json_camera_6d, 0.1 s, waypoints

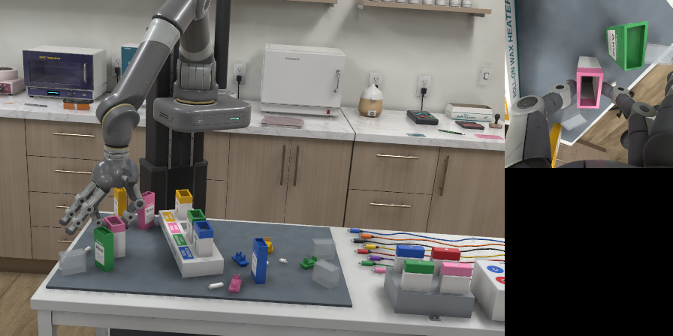R -354 138 1477, -10 95 28, -85 7 -53, 31, tips 0 -28 175, 30 117 163, 0 25 178, -30 117 163. Base. Camera 697, 6 -95 -30
{"arm": {"position": [-0.354, 0.138, 1.477], "rotation": [0.521, 0.290, -0.803, -0.848, 0.066, -0.526], "gripper": 0.031, "thumb": [0.000, -0.028, 0.175], "index": [0.030, 0.117, 0.163], "middle": [0.000, 0.025, 0.178], "ring": [-0.030, 0.117, 0.163]}, "base": [0.000, 0.000, 0.000]}

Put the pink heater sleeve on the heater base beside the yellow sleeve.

{"arm": {"position": [-0.337, 0.090, 1.470], "rotation": [0.518, 0.289, -0.805, -0.849, 0.060, -0.525], "gripper": 0.016, "thumb": [0.000, -0.017, 0.173], "index": [0.030, 0.105, 0.172], "middle": [0.000, 0.009, 0.172], "ring": [-0.030, 0.105, 0.172]}, "base": [0.000, 0.000, -0.001]}
